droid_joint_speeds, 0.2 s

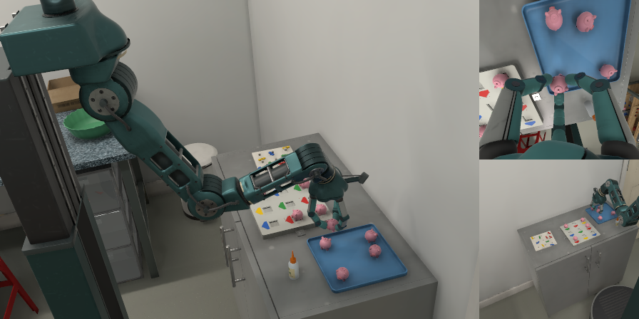R joints 7 23 91 30 -87 124, 556 -15 84, 8 -8 -99, -61 -79 1, 26, tips 0 -22 152, 18 10 152, -19 11 152. Torso joints 706. Base. Camera 251 -992 943, 7 84 -53, 98 -15 -11

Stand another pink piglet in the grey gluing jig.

[-0.60, -0.01, 0.07, -0.40, 0.25, 0.83, 0.93, 0.000, 0.000, 0.000, 0.000, 0.000, 0.000, 0.000, 0.000, 0.000, 0.000, 0.000, 0.000, 0.00]
